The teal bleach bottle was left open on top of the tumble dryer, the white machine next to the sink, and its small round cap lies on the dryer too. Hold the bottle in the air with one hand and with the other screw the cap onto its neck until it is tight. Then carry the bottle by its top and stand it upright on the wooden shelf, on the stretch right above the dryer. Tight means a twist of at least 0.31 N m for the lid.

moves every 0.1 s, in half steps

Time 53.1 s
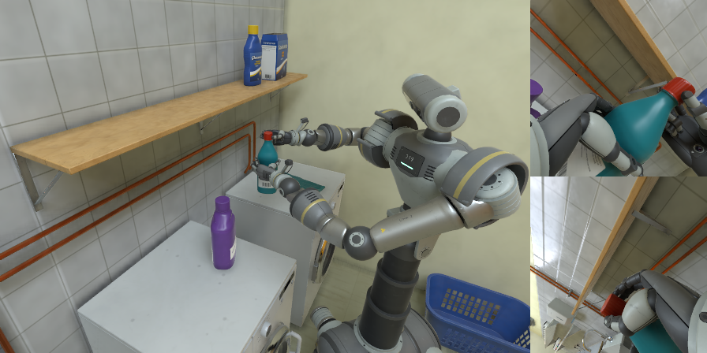C528 R506601523454483413412502547027t513519604i521558606m506558606r492536547l482535543e620618576 L505626521509497600600499491078t512510603i516418606m502421606r489421603l476423591e572638414

hold
hold
L500500500t500475504i501510502m501505500r500503500l500501500
Lt500498501i500501500m500501500r500501500l500501500
Lt500500499i500499500m500499500r500499500l500499500
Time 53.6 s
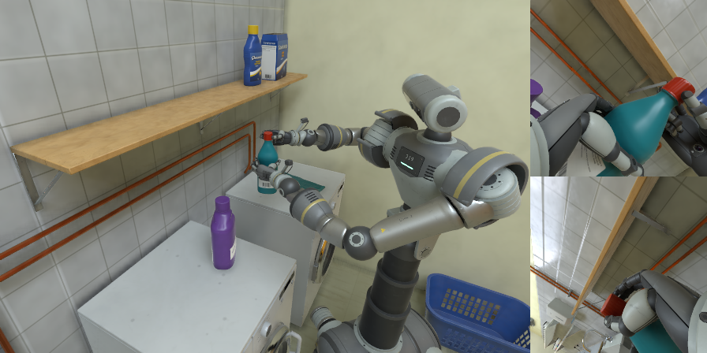C528 R506601523454483413412502547027t513519604i521558606m506558606r492536547l482535543e620618576 L505626521509497600600499491080t512512602i516418606m502421607r489421603l476423591e572638414

Lt500499500i500499500
Li500499500m500499500r500498500l500498499
Lt500499500i500499500m500498500r500498500l500497499
Lt501504498i500495498m500495500r500495500l499495498
Lt504509495i501487494m501486497r500487497l500493497
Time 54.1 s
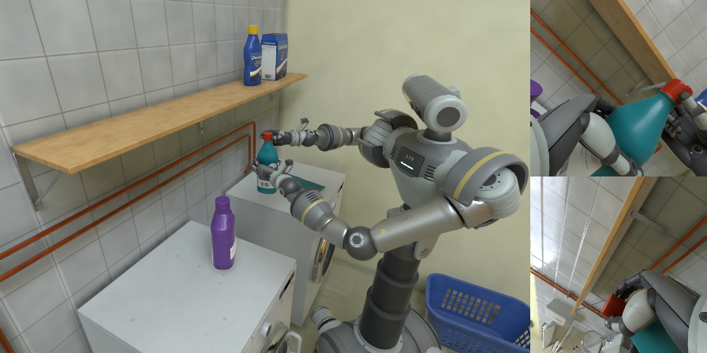C528 R506601524453483414412503547027t512518604i521558606m506558606r492536547l482535543e621618576 L505626521508497600600499492081t511513602i516416606m502418607r489419603l477422591e573639415

Lt500511493i502481489m501483493r501487496l500490495
Lt500507495i502482489r501489495l501489493
Rt506529491i497483494m499485493 Lt499502498i501494495r501492495l500487491
Lt500498501i500501500
Lt502497502r500496498
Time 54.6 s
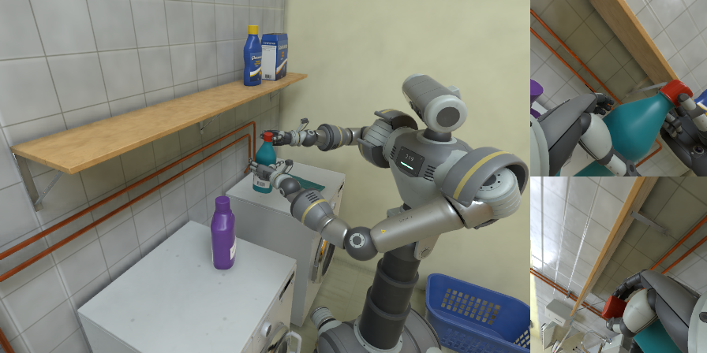C528 R506601523453482414412503548027t509517604i520556606m506558605r492536547l482535543e621617576 L505626521508497600600499492081t512523596i518399597m503401600r490402597l477405581e573639415

Rt509530490
Lt500499501
Rt507531489m499488495 Lt500500501
R500496500 L500502492t499505497i500495497m500495496r500496497l499496496
R498490500 L498504474t499508494i500492495m500491494r500492494l499494494
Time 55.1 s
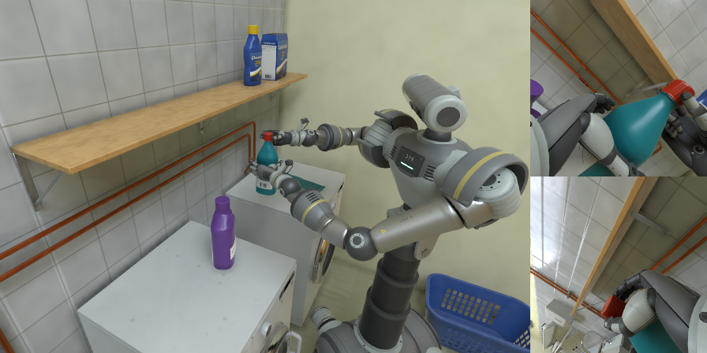C528 R506601523453482414412502548027t512517604i520556605m506557604r492536547l482535543e621617576 L505626521508497600600499492081t513522598i518400597m503400599r490399596l476403578e573639415

R494482501500498500500 L497506451t499509492i500490492m500489492r500490492l498492491e490492447
R490470500500496500500 L496508435t500506494m500493494e486484429
R484456500500494500500 L494508426t500504496
R480444500500492500500 L493508424
R475434497500488500500 L495508431t500501499
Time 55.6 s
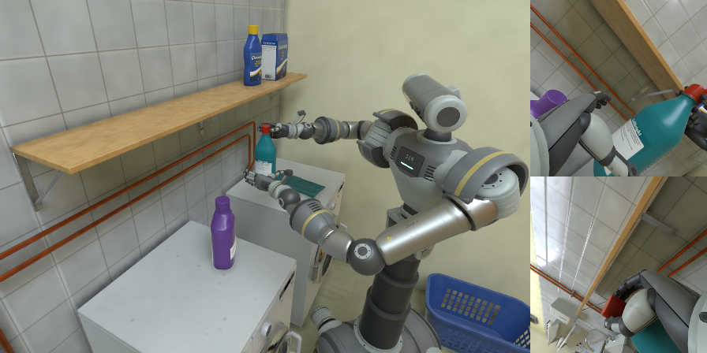C528 R503592524457483412410502544027t512517604i520556606m506557604r492536547l482535543e616610579 L503629504507497600600499493081t513531589i518390590m503390591r490389588l474395571e571636397

R472422494500486500500 L499506447
R467412489500486500500 L499504466
R466406483500486500500
R464402477500484502500 L499502496
R465402471500484502500
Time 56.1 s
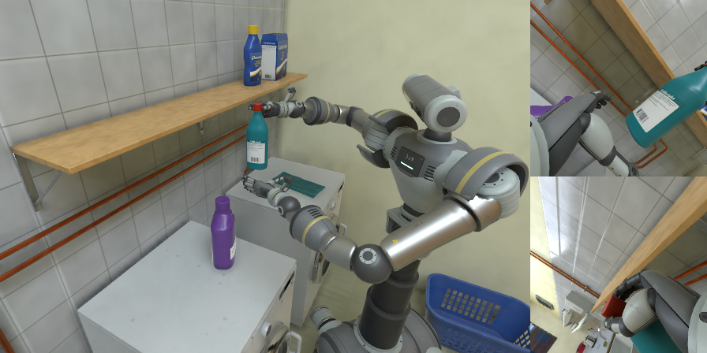C528 R495570520469483406405502531027t512517604i520556606m506557604r492536547l482535543e601596582 L503630496508497600600499492081t513531589i518390589m503389591r490389588l474395571e571633389

R466402465498484500500
R467404460498484500500
R468404458500486502500
R468404458
R473408459500502500500
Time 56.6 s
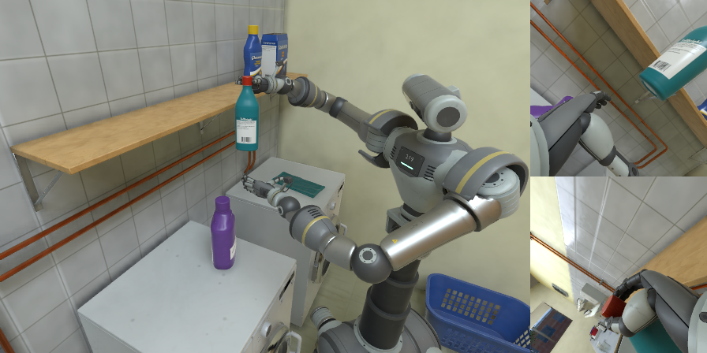C528 R486545509482483403402502518027t512517604i520556606m506557604r492536547l482535543e581586578 L503630496508497600600499492081t513531589i518390589m503389591r490389588l474395571e571633389

R477416462500512500500
R481420467498518500500
R478416466498522502500e428494463
R475410460498524502500e420478452
R468406458500526500500e413468439
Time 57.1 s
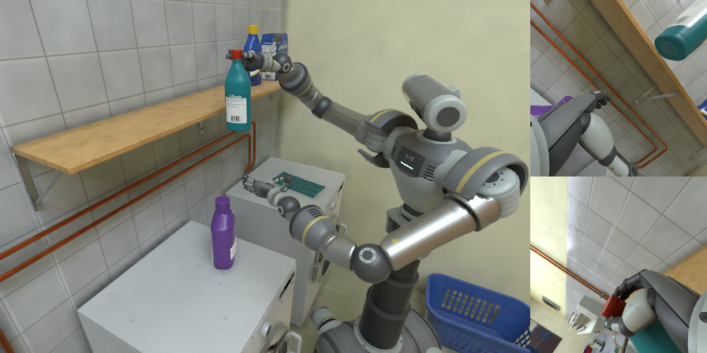C528 R479524499467483407406502533027t512517604i520556606m506557604r492536547l482535543e562584569 L503630496508497600600499492081t513531589i518390589m503389591r490389588l474395571e571633389

R456410460500526500500
R440424468500526500500
R423440478500526500500
R412464491500526502500
R404486503498526502500
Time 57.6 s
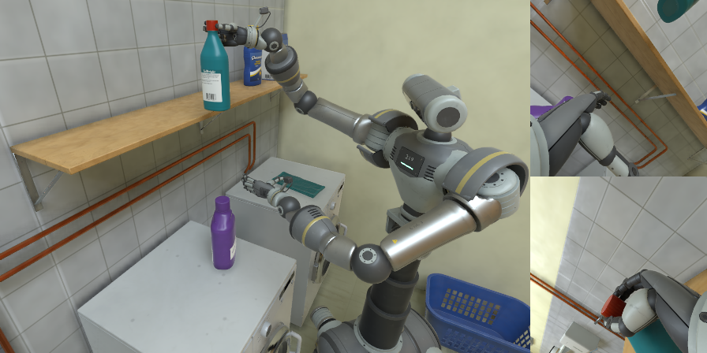C528 R463507493448483416415503552027t513517604i520557606m506557604r492536547l482535543e542575550 L503630496508497600600499492081t513531589i518390589m503389591r490389588l474395571e571633389

R402504511498526500500e468486450
R403514515500526500500
R410516518500524502500
R414516517500524500500
R423514515500522500500
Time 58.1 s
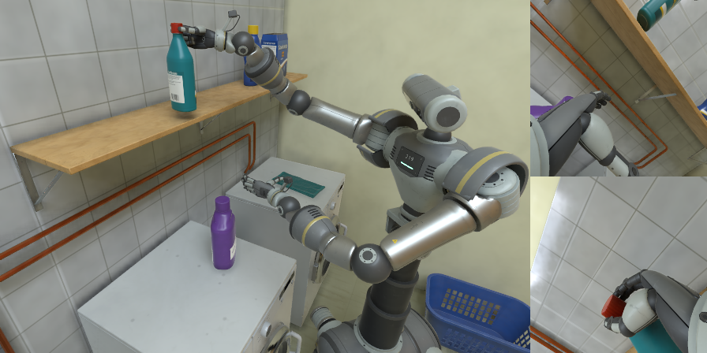C528 R434510497429483432430503572027t512517604i520557606m506557604r492536547l482535543e533571535 L503630496508497600600499492081t513531589i518390589m503389591r490389588l474395571e571633389

R435510512500518500500
R449508509500514500500
R462504506500510502500
R475502506500508502500
R485500505500506500500
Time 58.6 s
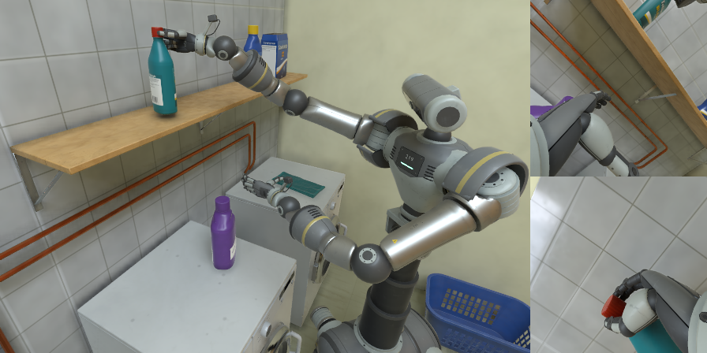C528 R421513499422483440439502579027t512517604i520557606m506557604r492536547l482535543e529568523 L503630496508497600600499492081t513531589i518390589m503389591r490389588l474395571e571633389

R494498501
hold
hold
hold
hold
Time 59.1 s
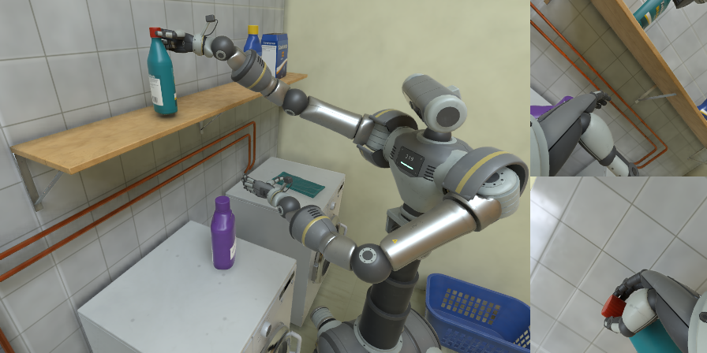C528 R419513500421483442440502580027t512517604i520557606m506557604r492536547l482535543e529568522 L503630496508497600600499492081t513531589i518390589m503389591r490389588l474395571e571633389

R504496499
hold
hold
hold
hold
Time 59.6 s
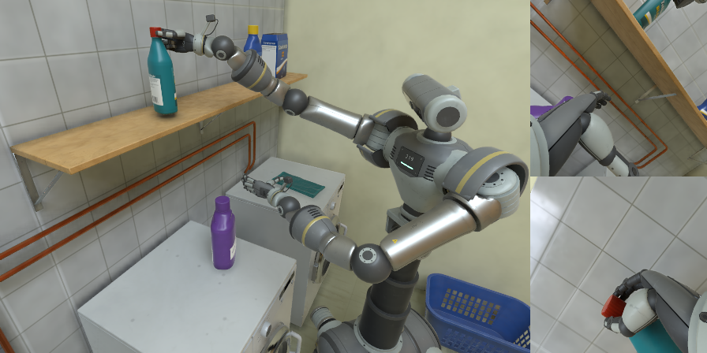C528 R419513500421483442440502580027t512517604i520557606m506557604r492536547l482535543e529568522 L503630496508497600600499492081t513531589i518390589m503389591r490389588l474395571e571633389

R502502500
R502506500
R502508500m499488496
R502508500
R502508500
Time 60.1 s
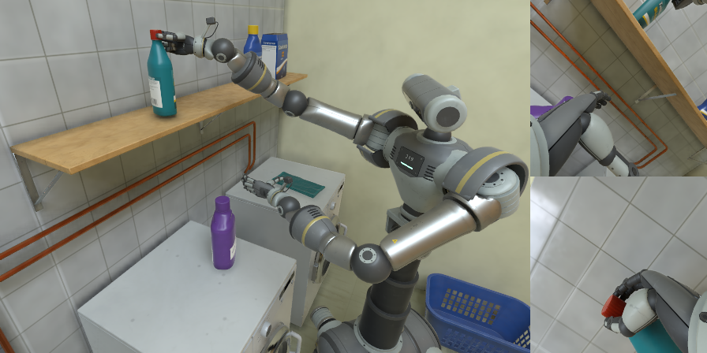C528 R419515500421483442440502580027t512517604i520557606m505557605r492536547l482535543e529570523 L503630496508497600600499492081t513531589i518390589m503389591r490389588l474395571e571633389

R502508500e502502508
R502506500e504502507
R502506500e504504507
R502508500 L502498500
R500510500
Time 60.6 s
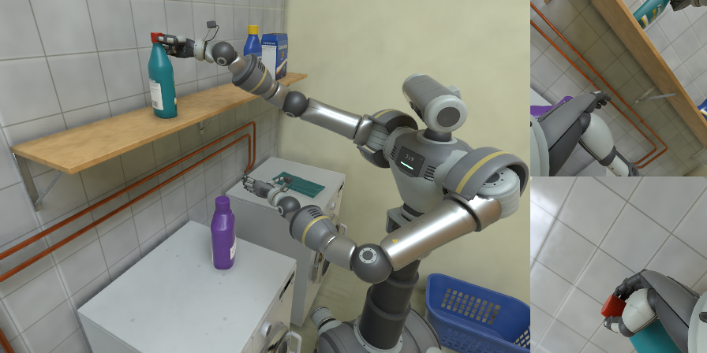C528 R420517500421482441440502580027t513517604i520557606m505557605r492536547l482535543e529571525 L503630496508497600600499492081t513531589i518390589m503389591r490389588l474395571e571633389

R498496500
hold
R500498498
hold
hold
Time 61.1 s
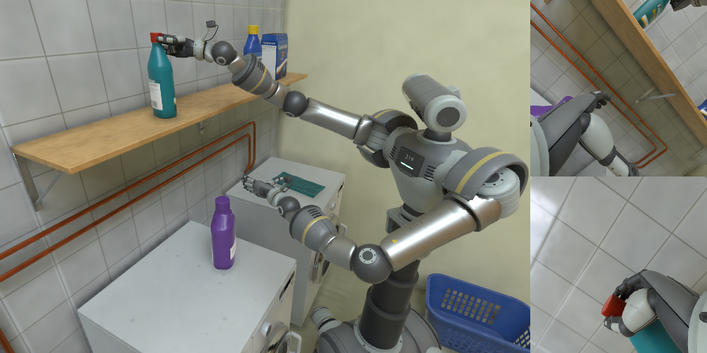C528 R419517500421483442440502580027t512517604i520557606m505557605r492536547l482535543e529570525 L503630496508497600600499492081t513531589i518390589m503389591r490389588l474395571e571633389

L500500500
R500500500t503516497i499491498m499493498
Rt499500500i500499500m500499500
Rt500499500i500501500m500501500
hold
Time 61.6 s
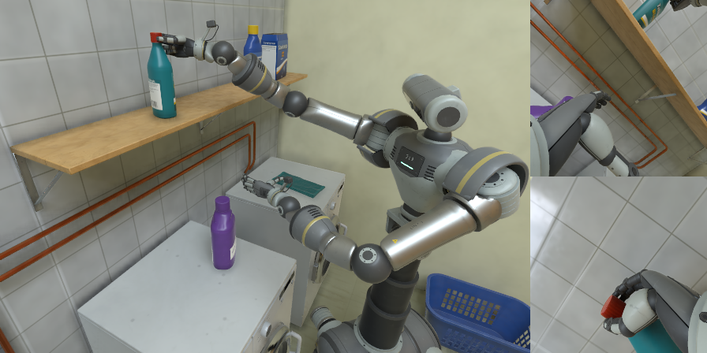C528 R420517500421483442440502580030t512515604i520558606m505558605r492536547l482535543e529570525 L503630496508497600600499492081t513531589i518390589m503389591r490389588l474395571e570632389

Rt501501500i500501500m500501500
Rt501500500i500501500m500501500
Rt501496500i500505500m500505500
Rt501493499i500510499m500509499r500498502l500500502
Rt500492500i500511499m500511499r500498505l500499503
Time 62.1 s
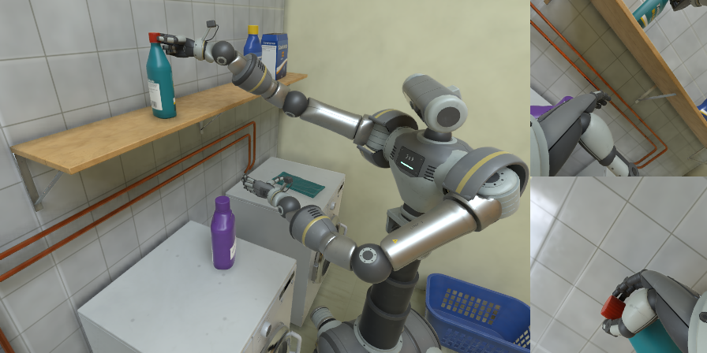C528 R420516500421483442440502580040t513512604i520564606m505564605r492535547l482535543e529570525 L503630496508497600600499492081t513531589i518390589m503389591r490389588l474395571e570632389

Rm500508500r500499504l501497504
Rr500500506l501498504
Rr500500504l500500503
R510500506t500499500i500502500m500502500r500500504l500500502
R527502519t500495500i500505500m500505500
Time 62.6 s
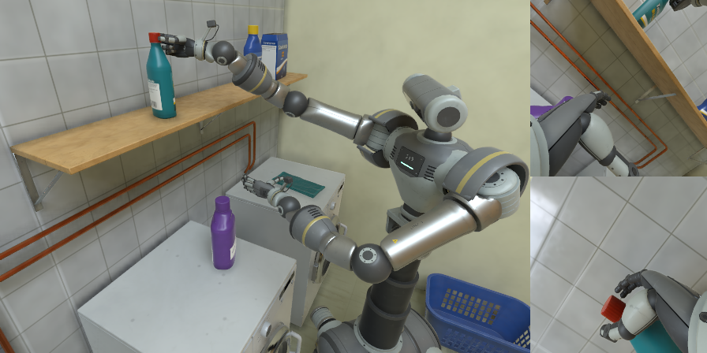C528 R420516500421483442440502580053t512506604i520572605m505572605r492534555l482533549e530571526 L503630496508497600600499492081t513531589i518390589m503389591r490389588l474395571e570632389

R547502535t500495500i500506500m500506500l500500501
R562500548
R571500554
R573500554e544516580
R565502545
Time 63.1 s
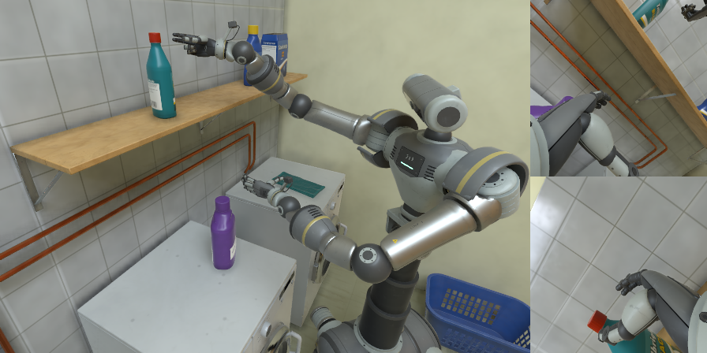C528 R436517512420483442441502581064t512501604i520578605m505578605r492534556l482533550e538577545 L503630496508497600600499492081t513531589i518390589m503389591r490389588l474395571e570632389

R551500536
R529502522
hold
R500500500
hold
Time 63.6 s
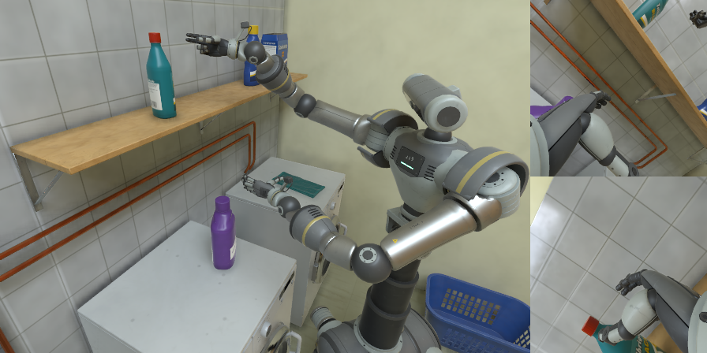C528 R444517518421483442441502580064t512501604i520578605m505578605r492534556l482533550e543579552 L503630496508497600600499492081t513531589i518390589m503389591r490389588l474395571e570632389

hold
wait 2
R498502500
R498502500
hold
hold
